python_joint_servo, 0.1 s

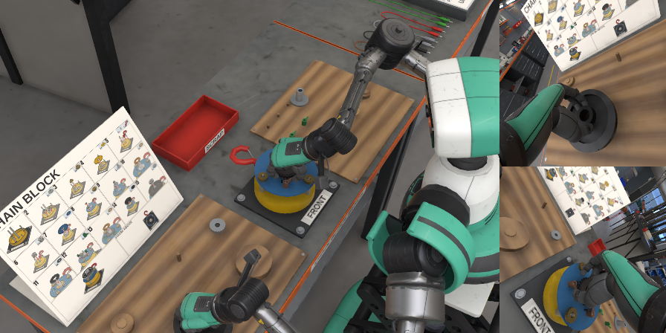R joints 116 8 -90 110 68 -90 76, 405 113 1017, 8 -19 -98, 93 38 1, 19, tips 15 23 124, 15 71 126, 6 43 75, -10 40 66, -21 39 60. L joints 138 123 -116 127 62 -74 25, 376 491 938, 1 0 -100, -95 -32 -1, 34, tips 15 -21 124, 24 -70 125, 5 -70 125, -10 -43 56, -22 -41 51. Torso joints 218. Base. Camera 23 837 2048, 35 -53 -77, -83 -56 0
right.servo_j([2.025, 0.136, -1.565, 1.912, 1.189, -1.575, 1.332])
right.gripper.move(0.019)
right.move_thumb(0.015, 0.023, 0.124)
right.move_index(0.015, 0.071, 0.126)
right.move_middle(0.006, 0.043, 0.075)
right.move_ring(-0.010, 0.040, 0.066)
right.move_little(-0.021, 0.039, 0.060)
left.servo_j([2.408, 2.153, -2.031, 2.217, 1.088, -1.285, 0.440])
left.gripper.move(0.034)
left.move_thumb(0.015, -0.021, 0.124)
left.move_index(0.024, -0.070, 0.125)
left.move_middle(0.005, -0.070, 0.125)
left.move_ring(-0.010, -0.043, 0.056)
left.move_little(-0.022, -0.041, 0.051)
torso.move(0.218)
base.move(0.000, 0.000, 0.000)

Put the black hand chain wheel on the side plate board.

right.servo_j([1.998, 0.139, -1.596, 1.933, 1.151, -1.560, 1.358])
right.gripper.move(0.013)
right.move_thumb(0.015, 0.027, 0.124)
right.move_index(0.015, 0.064, 0.126)
right.move_middle(0.006, 0.044, 0.075)
left.servo_j([2.406, 2.150, -2.032, 2.215, 1.094, -1.290, 0.440])
left.gripper.move(0.035)
left.move_thumb(0.015, -0.020, 0.124)
left.move_index(0.024, -0.072, 0.125)
left.move_middle(0.004, -0.070, 0.125)
left.move_ring(-0.011, -0.042, 0.056)
